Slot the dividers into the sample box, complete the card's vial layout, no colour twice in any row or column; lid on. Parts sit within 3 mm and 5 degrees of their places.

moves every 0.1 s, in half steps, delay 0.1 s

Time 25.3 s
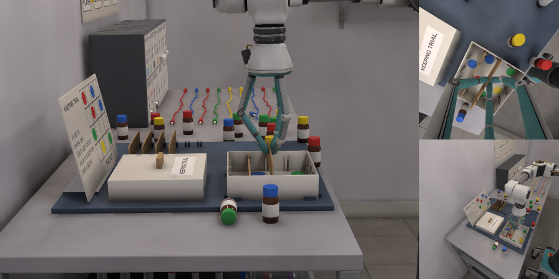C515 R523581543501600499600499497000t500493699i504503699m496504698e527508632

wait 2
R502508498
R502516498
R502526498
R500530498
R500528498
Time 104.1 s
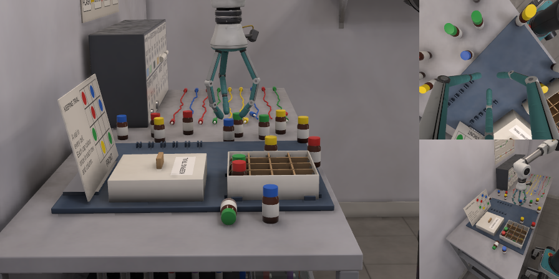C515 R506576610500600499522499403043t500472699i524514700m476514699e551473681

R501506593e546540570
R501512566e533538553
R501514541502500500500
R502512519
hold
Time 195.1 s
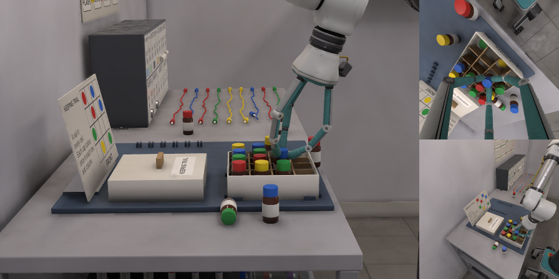C515 R529580533468594509517515403018t500483699i509506698m483509699e559447588

hold
hold
hold
R502502498501496496500
R502506498503490497500
R502510498503490495500
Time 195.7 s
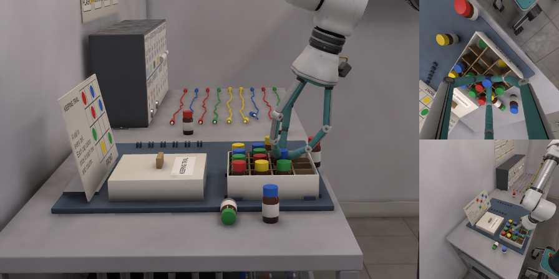C515 R529580533469595509518515403018t500483699i509506698m483509699e558447589

R502512500503492497500
R504510499
R502508498
R502504498
hold
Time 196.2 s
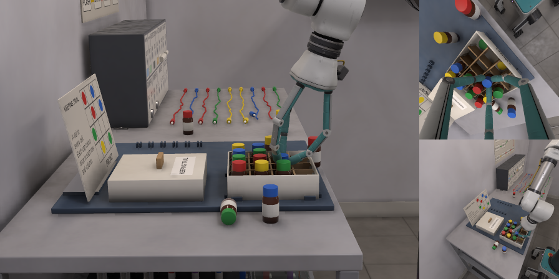C515 R530582532470595509522516404018t500483699i509506698m483509699e556450589

R502500500i484493494m522486490
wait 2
Rt500507498i492496497m511492496
R502502500t500499500i499500500m500499500
Ri501500500m499500500
R502496500t500499500i501501500m499501500
R502482502t500498500i502501500m499501500
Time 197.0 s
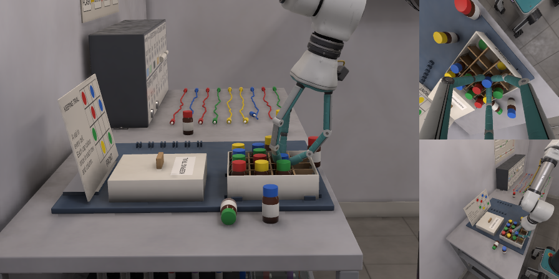C515 R530583533470595509522516404021t500481699i510506699m482510699e556450589

R501464513t500497500i502502500m498501500
R505454542t500491500i511507500m493504500
R509452576498500498500t500493501i511506501m494503500
R510464609497500493500i509505501m497502500
R513476632496500489500
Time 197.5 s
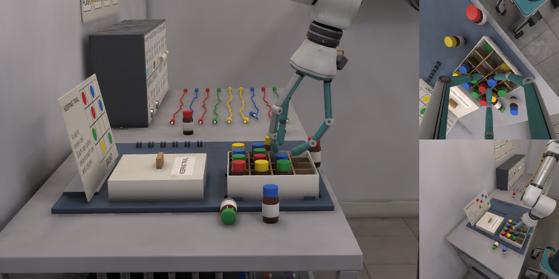C515 R530577538470595509523516404039t500473699i520512699m476514699e557445595

R512488644497502487500i502501500
R514494647497502487500
R515496647499502487500
R515498647499500487500
R514498647499502487500
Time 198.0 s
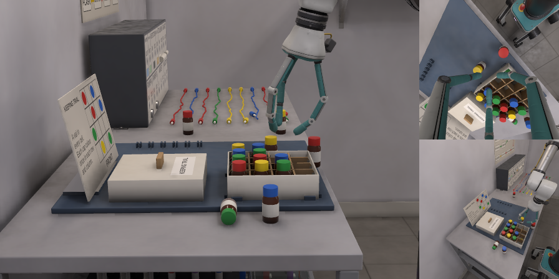C515 R532574565477597506523511403043t500472700i524514699m476514699e556439621

R514498647499502487500
R514498647497502487500e524524672
R514498645497500487500e527550695
R516500645497500487500e532584717
R514500645498500489500e546614728
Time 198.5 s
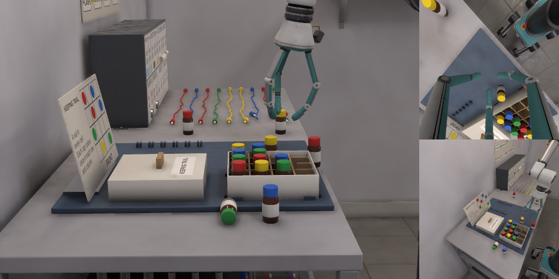C515 R535574594486599504523507403043t500472700i524514699m476514699e559441655

R514500647498502489500e566634722
R514498647498502489500e590646707
R514498647499502487500e607652685
R514500645499502487500e620656659
R513502638501502488500e620646628
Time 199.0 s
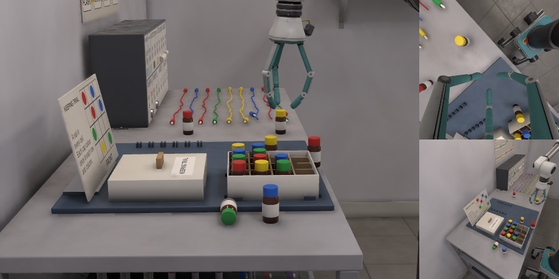C515 R538574623494600501524502403043t500472700i524514699m476514699e573466698

R513504630500502490500e616622594
R512510609500502492500e600594566
R511516587e582572545
R507522557e557550529
R505522534e533536516
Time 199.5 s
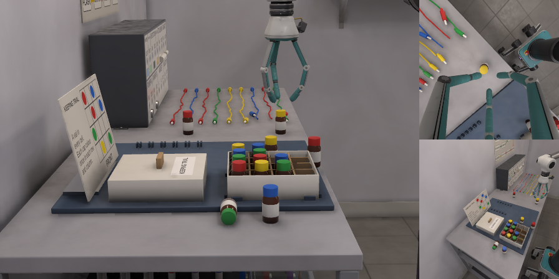C515 R540576647500600499523499403043t500472700i524514699m476514699e594489717

R503516515
R501508504
hold
hold
hold
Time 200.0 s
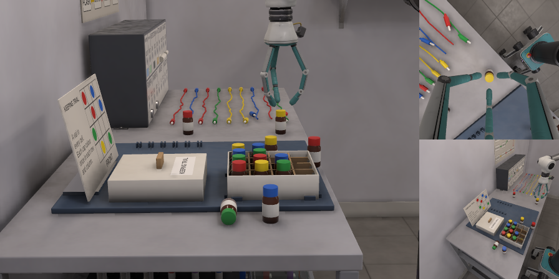C515 R541579652501600499522499403043t500472700i524514699m476514699e597493719

hold
hold
R501498496
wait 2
R501508494t500505500i496497500m504498500
R501518494502500500500
R501526494t500505500i496498500m504498500
R499528496t500505500i496498500m504498500
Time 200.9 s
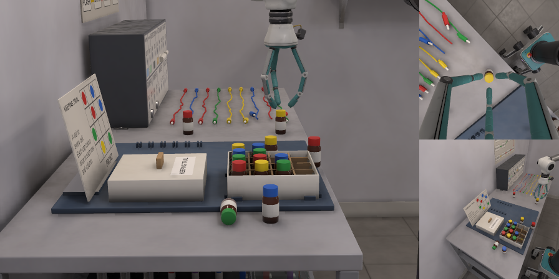C515 R541581652501600500522500403034t500477700i521512699m479512699e597493718

R501526496t500505500i496498500m504498500
R501522496t500505500i496498500m504497500
Rt500505500i496498500m504497500
Rt500505500i496498500m504497500
Rt500501500i500499500m501500500
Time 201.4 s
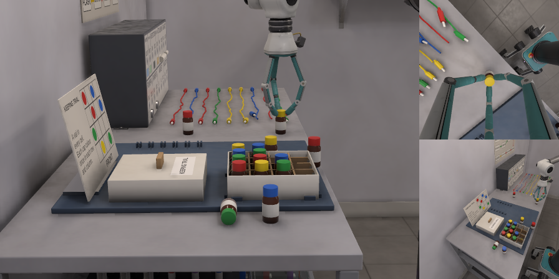C515 R540586651501600500522500403023t500484700i516509700m484509699e595494718

Rt500505498i495497498m505497498
Rt500509496i489494496m510494496
Rt500511496i487492495m513492495
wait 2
R503482497t500514495i482489493m518489493
R501460494t500515495i480488492m519488492
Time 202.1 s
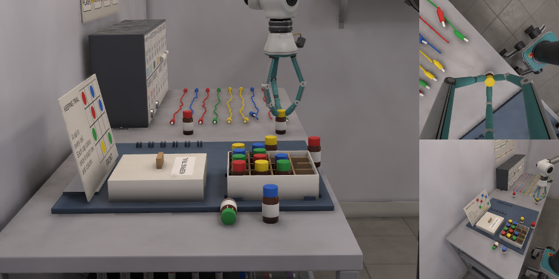C515 R540586651501600500522500403020t500485699i515509699m485509699e595494718

R500434482m520488492
R498416465t500515495e490464491
R493410439
R491416414m520487492
R491430389
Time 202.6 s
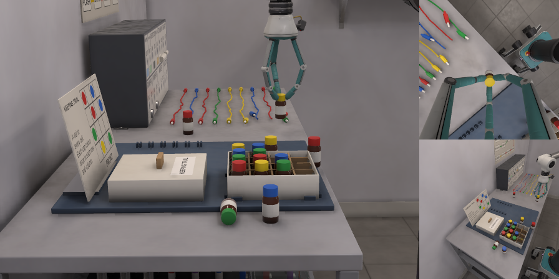C515 R540573646500600500522500403019t500486699i514509699m485509699e593489717

R489446370
R487464360e389440419
R486478353
R485488351
R487494349
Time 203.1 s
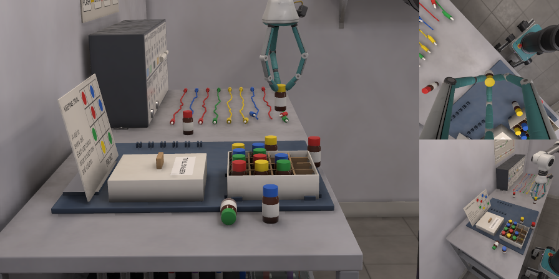C515 R537564620501600501522501403019t500486699i514509699m485509699e572476702

R487496349e400468383
R487498349
R485498349
R485498349
R485498351
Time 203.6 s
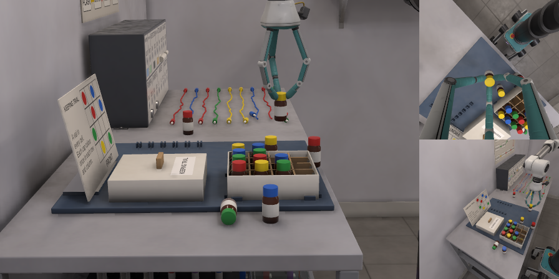C515 R534564591501600501522501403019t500486699i514509699m485509699e551469677

R487498349
R487498349
R487498351
R488500358e468504370
R489504368
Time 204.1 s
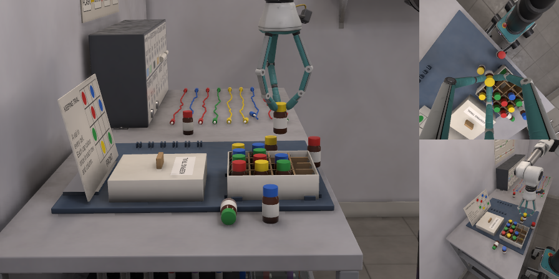C515 R530564562501600501522501403019t500486699i514509699m485509699e538468649

R491512389
R494520410
R497526442
R499526467
R501518486
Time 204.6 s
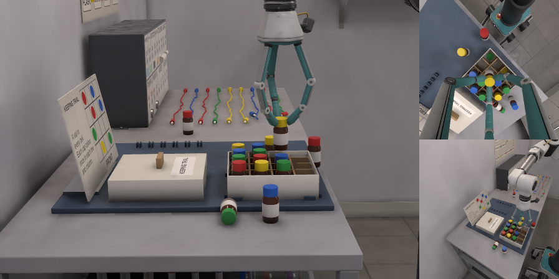C515 R528567543501600501522501403019t500486699i514509699m485509699e534471629

R501510494
hold
hold
hold
R502508502498500502500t500513496i482490493m518488493
R501520504496500501500t500511497i485491494m515489494
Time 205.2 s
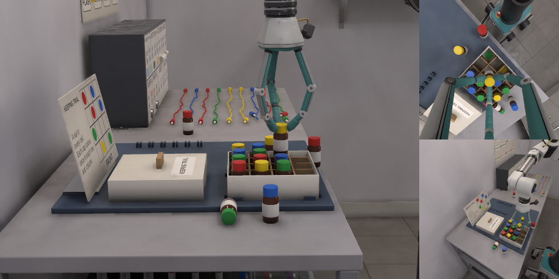C515 R528569542501600500522500403019t500486699i514509699m485509699e534472627

R501534504494500501500t500509498i487493495m513491495
R502544502t500508498i488493496m512492496
R502548500t500508498i490494497m511493496
R502548498t500507498i491495497m510494496
R502540498
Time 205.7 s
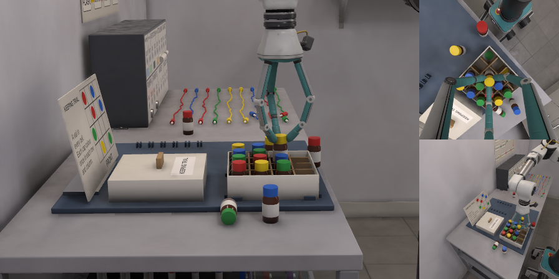C515 R528576543501600497522497403020t500485699i514509699m485508699e533476629

R502532498i491495497m509494497
hold
Rt500506498i492495497m509495497
hold
R502500498
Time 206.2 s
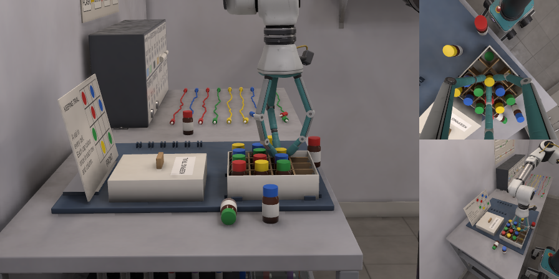C515 R528582543500600497522497403020t500484699i514509699m485508699e532479629

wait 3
R500500498t500504499i494496498m506496498
R500502498t500501499i498499499m502499499
R500500498t500499500i501500500m499500500
R502496498t500499500i501501500m499501500
R502480498t500498500i501501500m498501500
R500464502t500497500i502501500m498501500
R491454521t500494500i505503500m495503500
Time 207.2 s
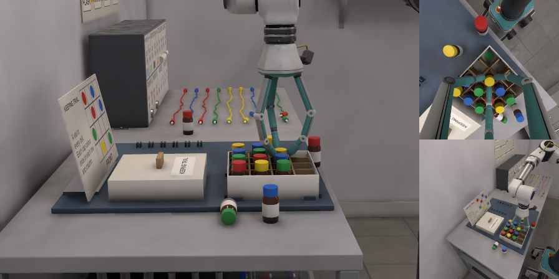C515 R528581543500600497522497403025t500482699i516510699m483510699e532478629

R481456547t500491500i507504500m493504500
R467470583m495503500
R454482611
R446492629
R442496638502500500500i501500500
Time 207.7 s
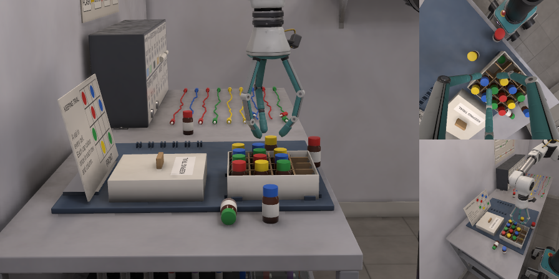C515 R522574556500600497522497403042t500473699i523514699m476514699e534475640

R441498640
R441498642
R441500642e541512608
R441500640504500499500
R441498640
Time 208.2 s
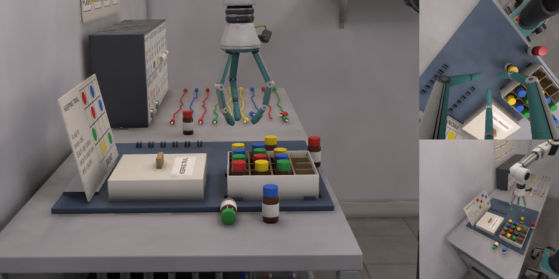C515 R510574584500600497522497403042t500473699i524514699m476514699e540478664

R443498641
R441498640
R441498642
R441498642
R441498642
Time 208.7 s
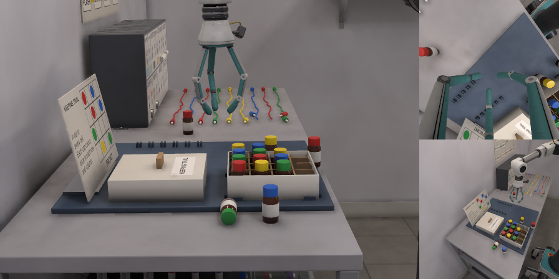C515 R498574612501600498523498403042t500473699i524514699m476514699e549481682

R441498642504500501500e539514552
R441498640
R444498635
R448502628
R454508611
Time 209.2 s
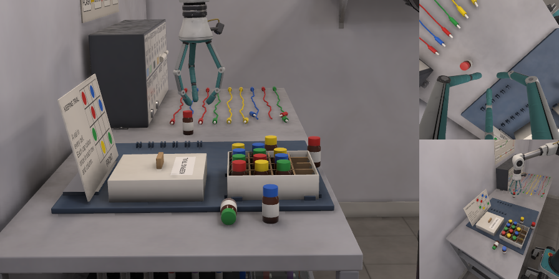C515 R486574640501600499523499403042t500473699i524514699m476514699e556484692

R463514588
R476520558
R486522534
R494518515
hold
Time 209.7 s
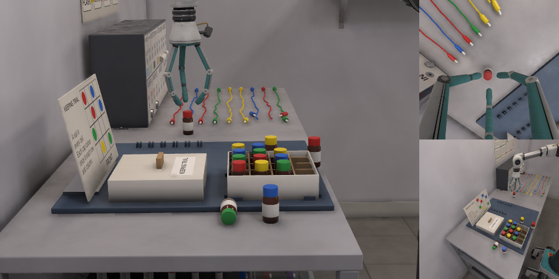C515 R480578655501600500523499403042t500473699i524514699m476514699e558488695

hold
hold
hold
R503508497t500504500i496498500m504498500
R503518497
R504526499t500504500i496498500m504498500
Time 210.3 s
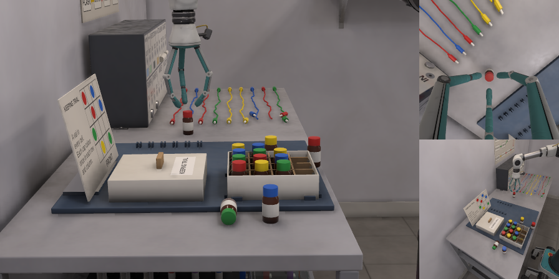C515 R480579656500600500522500403041t500473699i523514699m477513699e558489695

R504530499t500504500i496498500m504498500
R504526499t500504500i496498500m504498500
R502520498t500504500i497498500m504498500
R500512498t500504500i497498500m504498500
Rt500504500i497498500m503498500
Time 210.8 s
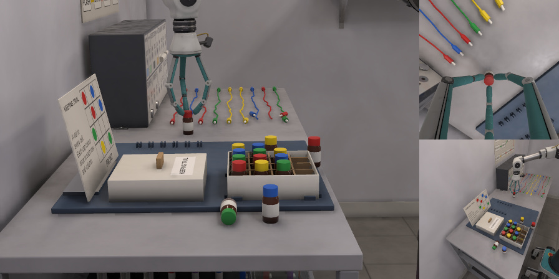C515 R480585656500600500523500403026t500481699i517510699m484510699e557491695

Rt500504500i497498500m504497500
Rt500501500i499499500m502499500
Rt500505498i493496497m507496497
Rt500509496i488493495m512493495
Rt500510496i487493495m512492495
Rt500509497i488493496
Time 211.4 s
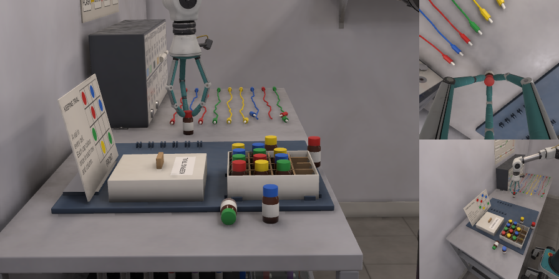C515 R480586656500600500522500403020t500484698i515509699m486508699e557492695

R503494497t500511497i486491495m514491495
R503480497t500514496i482489493m519489493
R503460495t500515495i481488492m519489492
R507432487m519489492
R512412476e511460498
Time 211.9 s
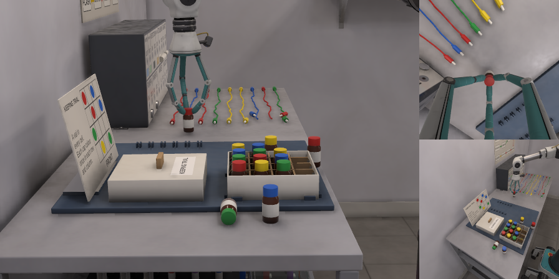C515 R480583656500600500523500403019t500484698i514509699m487508699e558491695

R520404459
R528410441
R539420419
R547432402
R555444385
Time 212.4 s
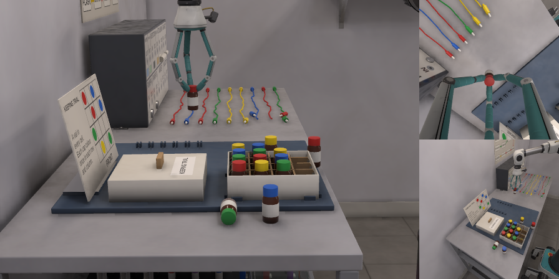C515 R484566646500600500522500403019t500484698i514509699m487508699e559483694

R560458374
R563470367e478468462
R566482365
R566490365500500500500
R566494363
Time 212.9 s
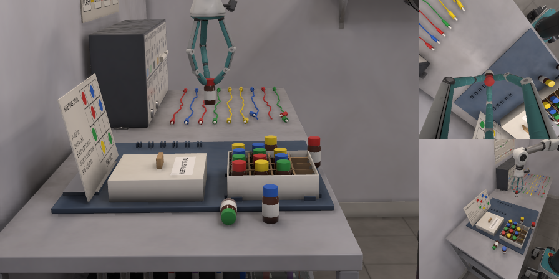C515 R496560621500600500523500403019t500484698i514509699m487508699e556476688

R566498363
R566496363
R566498363e462478426
R566498363e462478417
R566498363e463476410
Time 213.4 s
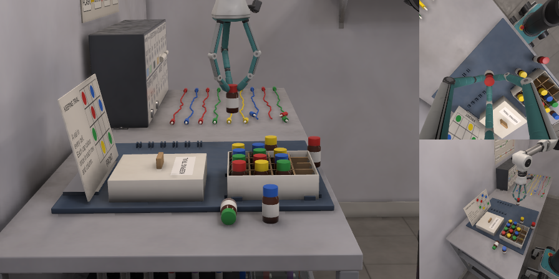C515 R508559595500600501522501403019t500484698i514509699m487508699e548471674

R566498363
R566500363
R566502365
R562512371
R557522384
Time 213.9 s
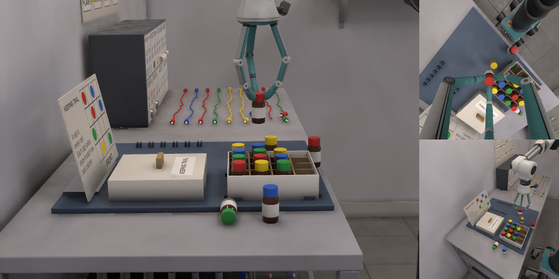C515 R521560568500600501523501403019t500484698i514509699m487508699e541466654

R546536408
R534544432
R522544460
R511538480
R506524491
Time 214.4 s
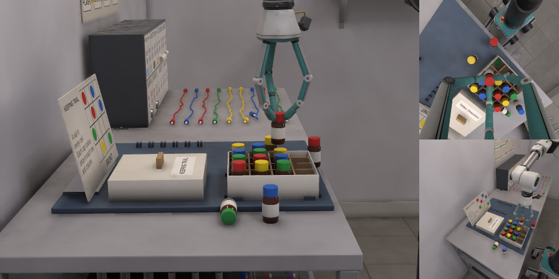C515 R528567553500600501522501403019t500484698i514509699m487508699e536468638

hold
hold
R502500498
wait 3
R500508498t500512496i483488493m518490492
R501518496t500510497i486490494m515491494
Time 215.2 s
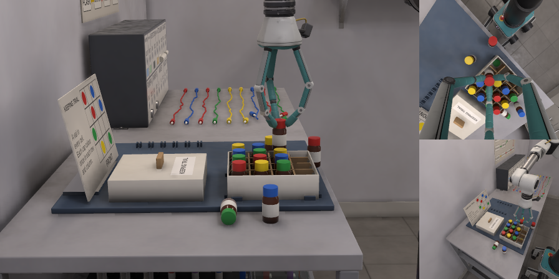C515 R529570553500600500522500403019t500484698i514509699m487508699e535469637

R501534496t500508498i488492495m513493495
R501542496t500507498i489493496m511494496
R500548498i490494496m509494496
R500546498t500506499i490494497m508495497
R500538498i491495497
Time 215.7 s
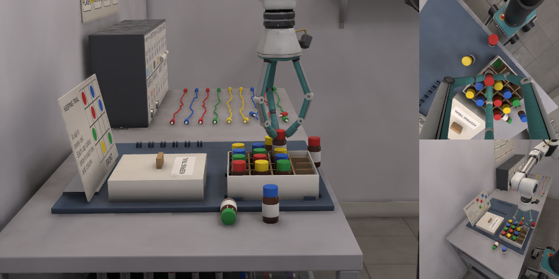C515 R529576552500600500523500403020t500483699i515508699m487508699e534473636

R502530498
Ri492495497m508496497
R502508498
Rm507496497
Rt500506498
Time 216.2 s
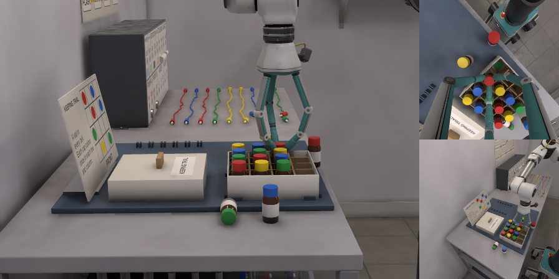C515 R528582552500600500522500403020t500483699i515508699m487508699e533476635

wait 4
R502500498
hold
hold
R502502498t500503499i496498499m504498499
Rt500499500i500500501m500500501
Ri501500500m499500500
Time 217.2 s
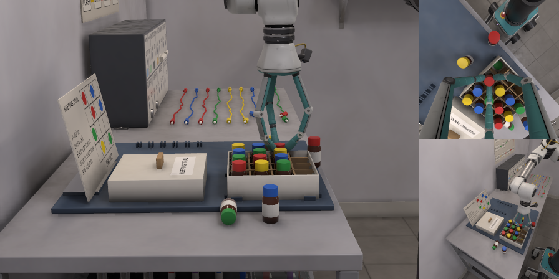C515 R529582553500600500522500403021t500483699i515509699m486509699e533476635

R502498498t500498500i502500500m499501500
R500486498t500498500i502501499m498501499
R500470498t500497500i502501500m498501500
R495454493t500492500i507504500m493504500
R488444489m493504501
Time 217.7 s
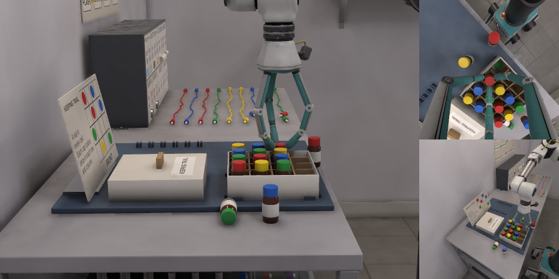C515 R528580553500600500523500403028t500479699i518510699m483510699e533475635

R475454482t500495500
R468470478m497501500
R470488479
R477498482m499500500
R488502489
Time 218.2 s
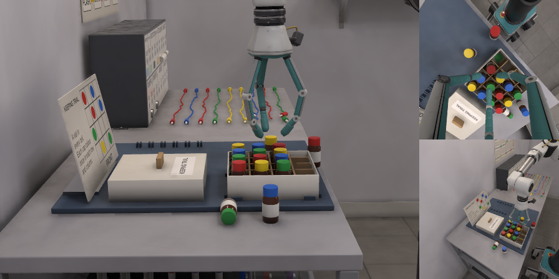C515 R523573550500600500523500403042t500473699i524513699m476514699e534473634

hold
hold
hold
hold
B500503500
B499514500
